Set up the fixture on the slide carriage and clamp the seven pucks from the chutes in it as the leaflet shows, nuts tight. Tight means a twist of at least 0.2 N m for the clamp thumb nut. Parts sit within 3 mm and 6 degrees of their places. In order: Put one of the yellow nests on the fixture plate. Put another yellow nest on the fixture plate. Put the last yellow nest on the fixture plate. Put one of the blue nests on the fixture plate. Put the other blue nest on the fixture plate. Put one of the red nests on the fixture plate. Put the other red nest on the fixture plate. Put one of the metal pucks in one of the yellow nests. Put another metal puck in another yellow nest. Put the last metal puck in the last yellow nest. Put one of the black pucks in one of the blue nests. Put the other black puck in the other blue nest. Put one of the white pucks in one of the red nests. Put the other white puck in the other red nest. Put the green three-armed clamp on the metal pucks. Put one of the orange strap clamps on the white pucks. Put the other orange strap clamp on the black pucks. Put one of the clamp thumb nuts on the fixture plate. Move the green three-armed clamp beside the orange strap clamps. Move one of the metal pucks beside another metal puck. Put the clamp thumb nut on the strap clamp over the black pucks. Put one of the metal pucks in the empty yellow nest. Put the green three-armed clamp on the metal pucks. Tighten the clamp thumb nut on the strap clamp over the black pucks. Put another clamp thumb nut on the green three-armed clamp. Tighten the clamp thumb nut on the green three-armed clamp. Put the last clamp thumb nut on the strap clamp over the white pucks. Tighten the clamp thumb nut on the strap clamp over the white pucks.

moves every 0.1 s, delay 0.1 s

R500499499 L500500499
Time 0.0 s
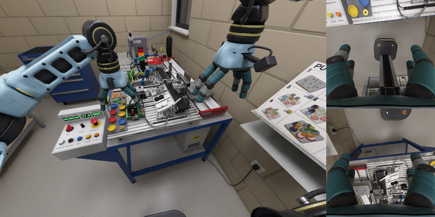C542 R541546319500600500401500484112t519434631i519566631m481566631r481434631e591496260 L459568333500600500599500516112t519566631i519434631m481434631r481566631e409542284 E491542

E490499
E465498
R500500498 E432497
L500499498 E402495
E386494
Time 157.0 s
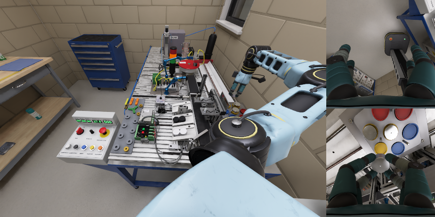C546 R606606382499600500446499416017t519484630i519516630m481514629r481486630e598543306 L389567234500600500570500572112t519566631i519434631m481434631r481566631e394541163 E454546

R500544499
R499529498
hold
hold
R500500498t499507497i500485493m500492497r500510496
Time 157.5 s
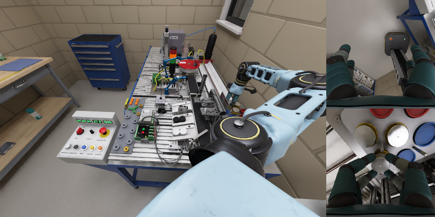C546 R606618382499600500446500416017t519484630i519516630m481514629r481486630e598545308 L389567233500600500569500572112t519566631i519434631m481434631r481566631e394541163 E454546

Rt499505498i500488495m500495498r500507497
hold
R500500499t500506498i500490496m500493497r500509496
R499501498
R499503498
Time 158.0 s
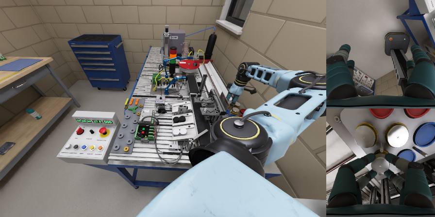C546 R606619382500600500446500416017t519483630i519516630m481514629r481485629e598545308 L389567234500600500570500572112t519566631i519434631m481434631r481566631e394541163 E454546

R499505498
R500505498
R500506498
R500506498
R500506498
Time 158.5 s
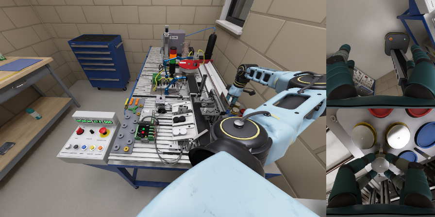C546 R606621381500600500446500416017t519483630i519517630m481515629r481485629e598546308 L389567234500600500570500572112t519566631i519434631m481434631r481566631e394541163 E454546

R500505499t499506498i500489496m500492497
R500504499t499507498i500488496m500491497r500510497
R500502499t499506498i500490496m500493497r500508497
Rt499507498i500488496m500491497r500510497
Rt499508497i500486495m500490496r500512495
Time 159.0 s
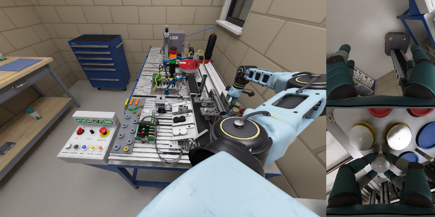C546 R606623382500600500446500416017t519483630i519517630m481514629r481486629e598546309 L389567234500600500569500572112t519566631i519434631m481434631r481566631e394541163 E454546

Rt499509497i500484494m500488495r500514494
hold
Rt500505499i500492498m500494498r500507498
R500500499t500499500i500501500m500501500r500499500
R500499499t500498500i500502500m500502500r500498500
R500498499t500497500i500503500m500503500r500497500
R500492499
R500483498
R500470498
R500456498m500501500r500499500
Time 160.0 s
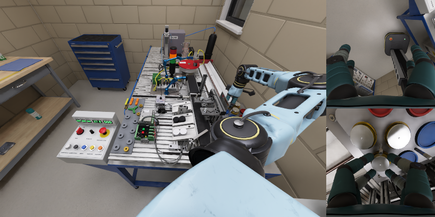C546 R606619381500600500446500416024t520480630i519520630m481517629r481482629e598545307 L389567233500600500569500572112t519566631i519434631m481434631r481566631e394541163 E454546

R500444499t499499500i500501500m500503501r500497501
R500437499t499498501i500502501m500504502r500496502e501491495
R495435497t499497501i500503501m500505502r500495501
R487436494t500497501i500503501m500504501r500496501
R473446489499497500500
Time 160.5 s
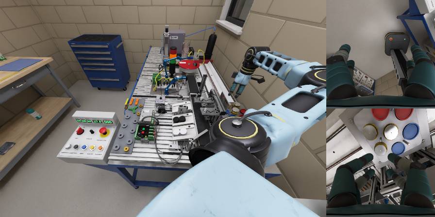C546 R605596381500600501446500416028t519478631i519522631m481521631r481478631e599540304 L389567234500600500570500572112t519566631i519434631m481434631r481566631e394541163 E454546

R458460484499493500500m500502500
R446477480500490500500
R439489478500489500500e504498488
R436498477499489501500
R436503476499489501500
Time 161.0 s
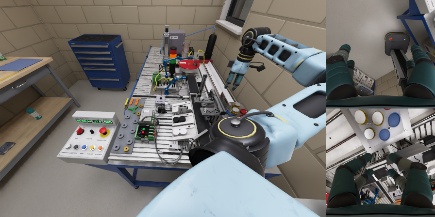C546 R586583375501600501455501410031t519476631i519523631m481524631r481477631e600537300 L389567234500600500569500572112t519566631i519434631m481434631r481566631e394541163 E454546

R436506476499489501500
R436509476499489501500
R436511476499489501500
R436513476499489502500e496507515
R437515477500489502500e494509519
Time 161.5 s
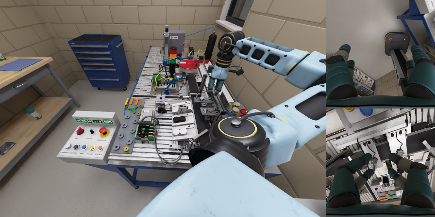C546 R559586366501600500470501405031t519476631i519524631m481524631r481477631e599537302 L389567234500600500569500572112t519566631i519434631m481434631r481566631e394541163 E454546

R437516477500489502500e491510524
R438517479499489499500e486513533
R439518481498490494500
R441520484498490489500
R443522487497491484500
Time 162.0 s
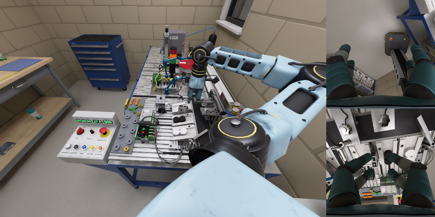C546 R533593357505600499485500401031t519476631i519524631m481524631r481477631e592543318 L389567234500600500570500572112t519566631i519434631m481434631r481566631e394541163 E454546

R448524490497491482500
R456528491498491481500
R468534492499492485500
R482542493500495491500
R495543495500498496500
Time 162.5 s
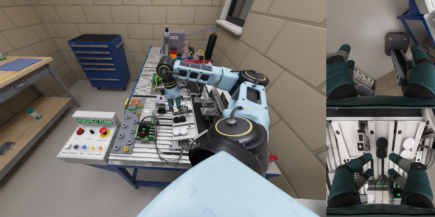C546 R515605353530595498498499400031t519476631i519524631m481524631r481477631e572560336 L389567233500600500570500572112t519566631i519434631m481434631r481566631e395541163 E454546

R503538496
R506526498
R504514499
hold
hold
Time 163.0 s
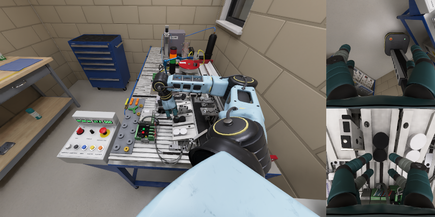C546 R515618353532595498498499400031t519476631i519524631m481524631r481477631e572562335 L389567233500600500569500572112t519566631i519434631m481434631r481566631e394541163 E454546

hold
hold
R504504499
R506510500
R508517500
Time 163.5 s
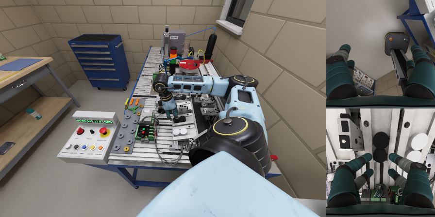C546 R516619353532595499498499400031t519476631i519524631m481524631r481477631e573561335 L389567233500600500570500572112t519566631i519434631m481434631r481566631e395541163 E454546

R509521500
R508521499
R507517499
hold
R503504499
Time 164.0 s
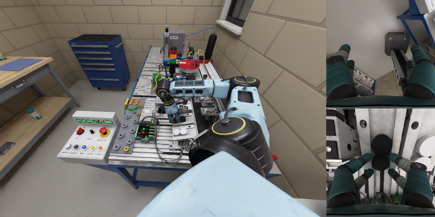C546 R519627353532595498498499400031t519476631i519524631m481524631r481477631e574562334 L389567233500600500569500572112t519566631i519434631m481434631r481566631e395541163 E454546

R501501499
Rt500506500i500494500m500495500r500506500
Rt500512500i500488500m500489500r500512500
Rt500512500i500488500m500489500r500512500
Rt500501500i500500499m500493500r500505500
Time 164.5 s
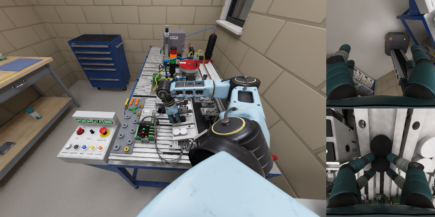C546 R519627353532595498498499400018t519484632i519518632m481517631r481484632e574562334 L389567233500600500570500572112t519566631i519434631m481434631r481566631e395541163 E454546

Rt500503498i500494497m500497498r500504498
Rt499508496i500486494m500489495r500512494
Rt499510496i500483494m500487495r500514494
Ri500484494m500488495
Rm500489496r500511496
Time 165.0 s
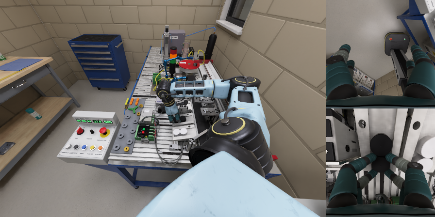C546 R519627353532595498498499400016t519485631i519517631m481515630r481486630e574562334 L389567233500600500570500572112t519566631i519434631m481434631r481566631e395541163 E454546

hold
hold
R498490499
R494479500
R488463500
R486451500
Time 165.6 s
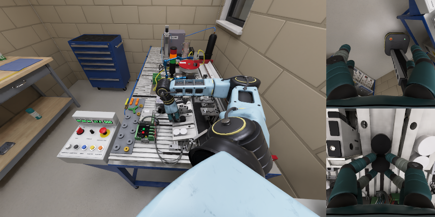C546 R517622353532595499498499400016t519484631i519517631m481515630r481486631e573561335 L389567233500600500570500572112t519566631i519434631m481434631r481566631e394541163 E454546

R491444501500500501500t499510496i500483493m500488495r500513494
R501444502500499503500t499512495i500481492m500486494r500515493
R516451503499496509500t499513495i500479491m500484493r500517493
R531459504499494515500
R545467506500493519500i500480491e556452451
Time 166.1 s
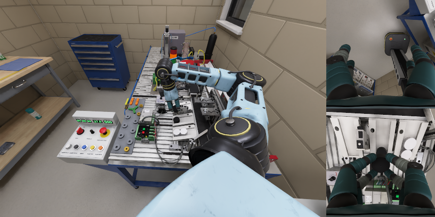C546 R519601354523597499502499400015t519485630i519517631m481515630r481486630e579554331 L389567233500600500570500572112t519566631i519434631m481434631r481566631e395541163 E454546

R554472507500492521500e556452437
R559476510500491518500e546462436
R561478513500491513500
R562480516500491507500
R563482519500491503500
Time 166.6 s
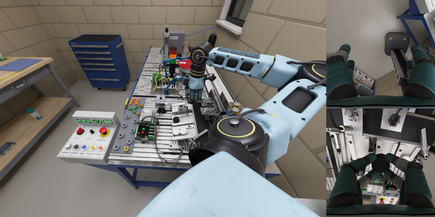C546 R541590360500600500515500401015t519485630i519517631m481515630r481486630e597539308 L389567234500600500569500572112t519566631i519434631m481434631r481566631e394541163 E454546

R565483519500491500500
R566484517500491499500e508497479
R568486511500490499500e508499478
R568488504500490499500e507499478
R568491495500490499500e507498475
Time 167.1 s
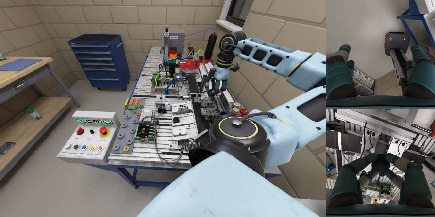C546 R569584366498600500529500404015t519485630i519517631m481515630r481486630e601537297 L389567233500600500569500572112t519566631i519434631m481434631r481566631e394541163 E454546

R567493487500490499500e507498471
R566497480501490499500e507500468
R564503475500490498500e507504465
R557517474500491498500
R548533477500493499500
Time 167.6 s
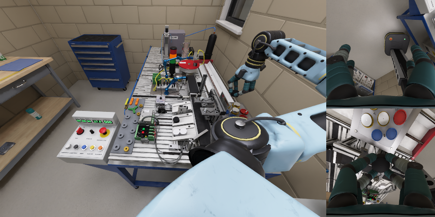C546 R596585359499600500542501409015t519485630i519517631m481515630r481486630e604538284 L389567234500600500570500572112t519566631i519434631m481434631r481566631e394541163 E454546

R532549484500495499500
R518560491
R507564496e503517499
R501562498
R499551499
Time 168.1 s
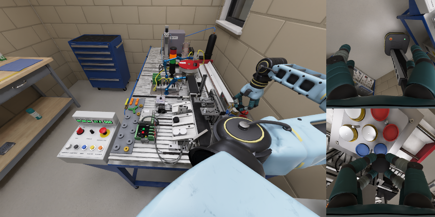C546 R605609355499600500546500411015t519485630i519517631m481515630r481486630e606544280 L389567234500600500570500572112t519566631i519434631m481434631r481566631e394541163 E454546

R499537499
R499521499
hold
hold
R500500499t499508497i500486495m500489496r500510496
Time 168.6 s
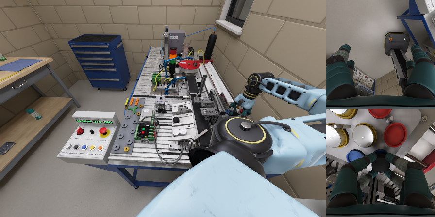C546 R605619355499600500546500411015t519485630i519517631m481515630r481486630e606546281 L389567234500600500569500572112t519566631i519434631m481434631r481566631e394541163 E454546

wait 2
R500501500r500512495
R499503500
R499504500
R499505500
R500506500
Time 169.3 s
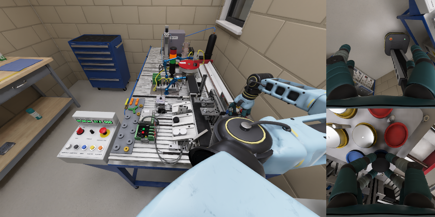C546 R605620356500600500546500411016t519485630i519517631m481515630r481486630e606546282 L389567234500600500570500572112t519566631i519434631m481434631r481566631e394541163 E454546

R500506499
R500506499
R500506499
R500505499
hold
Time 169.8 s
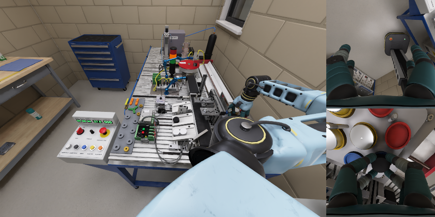C546 R605623356499600500546500411016t519485630i519517631m481515630r481486630e606547282 L389567234500600500570500572112t519566631i519434631m481434631r481566631e394541163 E454546

Rt499510497i500484494m500487495r500514495
Rt499511496i500482493m500485494r500516494
R501500500t499512495i500481492m500484493r500516493
hold
Rr500516493
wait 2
Rt500509497i500485494m500488495r500512495
R500498500t500503499i500495499m500496499r500504499
Rt500499500i500501500m500501500r500499500
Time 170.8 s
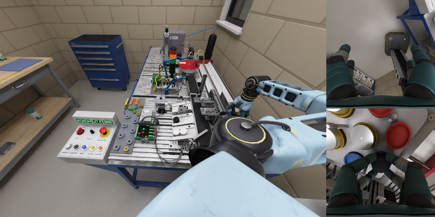C546 R605623356500600500546500411016t520485630i519517631m481515630r481486630e606546282 L389567234500600500570500572112t519566631i519434631m481434631r481566631e394541163 E454546

R500495500t499497500i500503500m500503500r500497500
R500487499t499495500i500504500m500505500r500495500
R500476499t499494500i500505499m500506500r500493500
R500460498t500494500m500506500r500493500
R500446499t500497500i500502499m500503500r500496500e499489493
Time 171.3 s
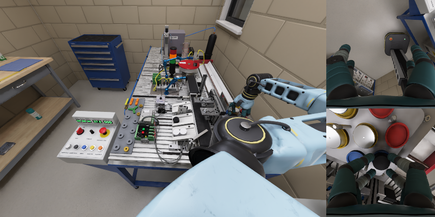C546 R604617356500600500546500411028t519479631i519523631m481521631r481480631e605544281 L389567234500600500570500572112t519566631i519434631m481434631r481566631e394541163 E454546

R499436499i500500501
R497432500t500499500i500500501r500499500
R486435504500501500500
R473442511500503500500
R457459518499506500500m500501500e495489525
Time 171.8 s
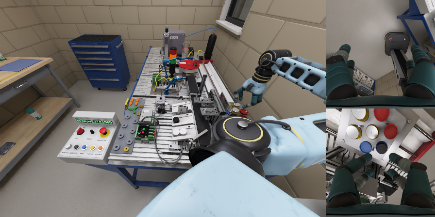C546 R602591357500600501545501411032t519476631i519524632m481524631r481477631e604537281 L389567234500600500570500572112t519566631i519434631m481434631r481566631e394541163 E454546

R445476523499509500500e495495532
R437491523499510501500
R433499520500510501500
R431505512500510501500
R430508504500510501500
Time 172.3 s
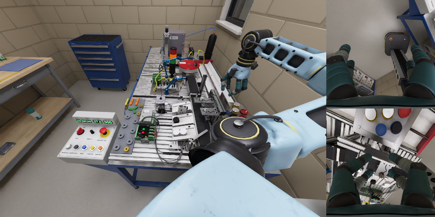C546 R578583365500600500534500406032t519476631i519524632m481524631r481476631e602536294 L389567234500600500570500572112t519566631i519434631m481434631r481566631e394541163 E454546

R430511495501510501500
R432513487501510501500e493505522
R433515480500510501500e492507523
R434516478500510501500e490508526
R435518478500510498500e485510534
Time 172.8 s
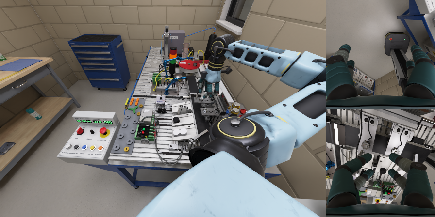C546 R550588362501600500519500402032t519476631i519524632m481524631r481476631e598537305 L389567234500600500570500572112t519566631i519434631m481434631r481566631e394541163 E454546

R436520480500510495500e477517545
R437521484500509489500
R439523487501509484500
R446527490501509480500
R455532491501509480500
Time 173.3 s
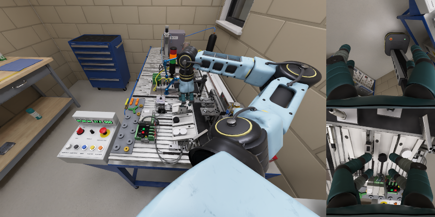C546 R523597356516599500506499400032t519476631i519524632m481524631r481476631e582551329 L389567234500600500570500572112t519566631i519434631m481434631r481566631e394541163 E454546

R470539492501506485500
R484545493
R497543495501501497500
R504535496
R506521498
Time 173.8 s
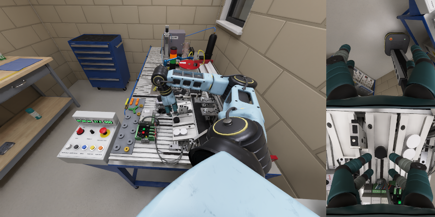C546 R514614353532595499499499400032t519476631i519524632m481524631r481476631e571563336 L389567233500600500570500572112t519566631i519434631m481434631r481566631e395541163 E454546

hold
hold
R500500499
hold
hold
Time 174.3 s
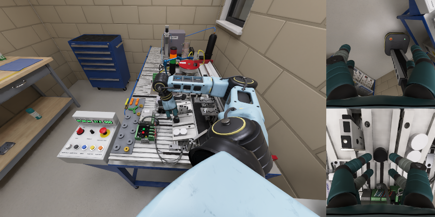C546 R515618353532595499499499400032t519476631i519524632m481524631r481476631e572563335 L389567233500600500570500572112t519566631i519434631m481434631r481566631e395541163 E454546

R503505499
R505511499
R507518499
R509522499
R508521499
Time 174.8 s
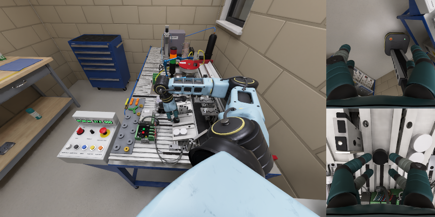C546 R517623353532595499499499400032t519476631i519524632m481524631r481476631e573563335 L389567233500600500570500572112t519566631i519434631m481434631r481566631e395541163 E454546

R507517499
R505510500
R503505499
hold
Rt500505500i500493499m500495500r500505500
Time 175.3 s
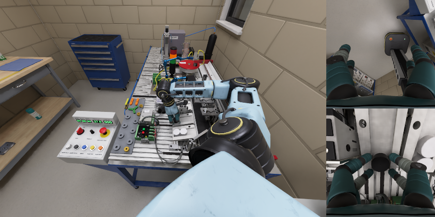C546 R519628353532595499499499400032t519476631i519523631m481524631r481476631e574563334 L389567233500600500569500572112t519566631i519434631m481434631r481566631e395541163 E454546

Rt500511500i500487499m500489500r500511500
Rt500511500m500489500r500511500
Rt500505500i500499500r500507500
Rt500502498i500493497m500497498r500505498
Rt499506496i500486493m500490495r500511494
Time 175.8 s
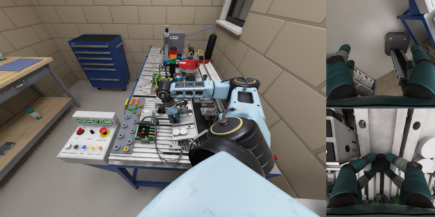C546 R519628353532595499499499400018t519483631i519518631m481517631r481483632e574563334 L389567233500600500570500572112t519566631i519434631m481434631r481566631e394541163 E454546

Rr500511495
Ri500487495m500491496
Rt500506498i500488496m500492497r500510496
hold
hold
R497490500
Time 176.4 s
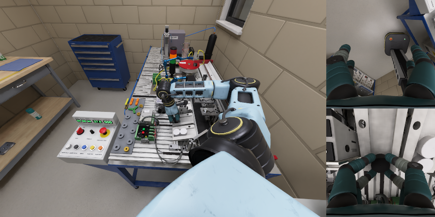C546 R519628353532595499499499400016t519483630i519516630m481515630r481484630e574563334 L389567233500600500570500572112t519566631i519434631m481434631r481566631e395541163 E454546

R493478500
R488461500
R485449500t499507498i500486494m500491496r500512495
R491443501500499502500t499508497i500484493m500489495r500514494
R502443502499498504500t499509496i500482492m500487494r500516493
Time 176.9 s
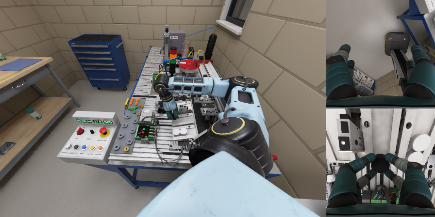C546 R515615353531595499499500400016t519484630i519516630m481515630r481484630e572562335 L389567233500600500570500572112t519566631i519434631m481434631r481566631e395541163 E454546

R519451504499496510500t500509497m500487495
R534459505499493515500
R547467506500492519500i500483493r500515494e559444447
R555472508500491521500e555446435
R560475511500491517500m500490496r500514494
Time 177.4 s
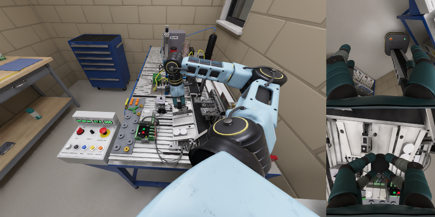C546 R525597355514599500507499400016t520484630i519516630m481513629r481485630e589544321 L389567233500600500569500572112t519566631i519434631m481434631r481566631e395541163 E454546

R563477514500490512500
R564480517500490506500
R565482520500490502500
R567483521500489500500
R568483520500489499500e506497483
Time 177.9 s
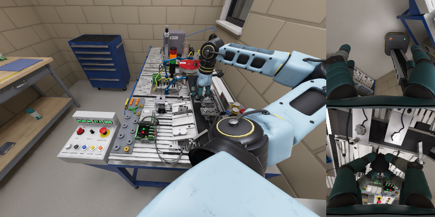C546 R550588363499600500522501402016t520484630i519516630m481513629r481486629e599535302 L389567234500600500569500572112t519566631i519434631m481434631r481566631e394541163 E454546

R569485516500489499500e506501485
R570487512500489499500
R571492507500489499500
R570498502500489499500
R565513498501490498500
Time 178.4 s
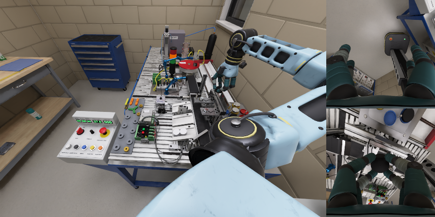C546 R579583369498600500537500407016t520483630i519516630m481513629r481486629e601535295 L389567234500600500569500572112t519566631i519434631m481434631r481566631e394541163 E454546

R555530497501492498500
R538547497500494498500t499510496i501483492m501491496r501513495
R521560498e504515498
R508566499
R501565499
